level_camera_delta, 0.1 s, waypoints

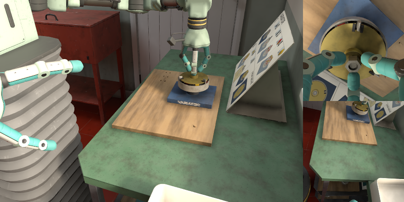R -183 208 361, 48 45 75, 78 18 -60, 142, tips 0 -82 147, 71 41 147, -71 41 147. L 141 377 821, 0 100 -1, -76 1 65, 24, tips 0 20 146, 18 -10 146, -18 -10 146. Base. Camera 1323, -1 52 85, 100 3 0

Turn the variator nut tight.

R500500500 L500499500500505500489t500496500i496502500m507504500 B500500500
